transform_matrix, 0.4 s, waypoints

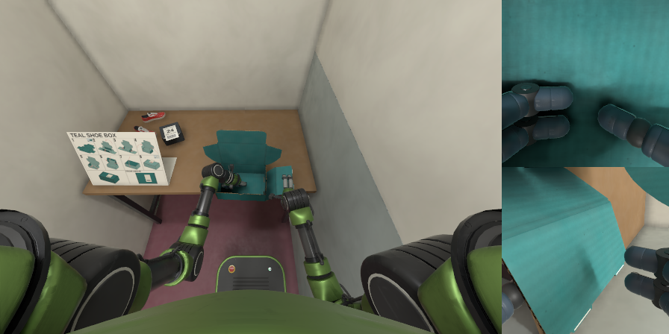R 481 -166 109, 84 -4 -53, 53 -3 85, 60, tips 0 -40 137, 12 37 138, -12 38 139. L 528 90 3, 21 -2 -98, -5 -100 1, 18, tips 0 18 127, 12 -17 130, -12 -18 128. Base. Head 0 57. Camera 101 0 857, 54 0 -84, 0 -100 0
right matrix: 0.050 0.533 0.845 0.481 0.999 -0.025 -0.043 -0.166 -0.002 0.846 -0.533 0.109; gripper: 0.060; thumb: 0.000 -0.040 0.137; index: 0.012 0.037 0.138; middle: -0.012 0.038 0.139
left matrix: 0.977 -0.048 0.206 0.528 -0.046 -0.999 -0.015 0.090 0.206 0.005 -0.979 0.003; gripper: 0.018; thumb: 0.000 0.018 0.127; index: 0.012 -0.017 0.130; middle: -0.012 -0.018 0.128
base: 0.000 0.000 0.000
head: 0.000 0.996

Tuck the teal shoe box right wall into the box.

right matrix: 0.082 0.567 0.820 0.511 0.996 -0.084 -0.041 -0.126 0.045 0.820 -0.571 0.148; gripper: 0.059; thumb: 0.000 -0.039 0.137; middle: -0.012 0.037 0.138
left matrix: 0.978 -0.048 0.204 0.527 -0.046 -0.999 -0.016 0.090 0.205 0.006 -0.979 -0.002; gripper: 0.020; thumb: 0.000 0.018 0.128; middle: -0.012 -0.018 0.130
base: 0.000 0.000 0.001
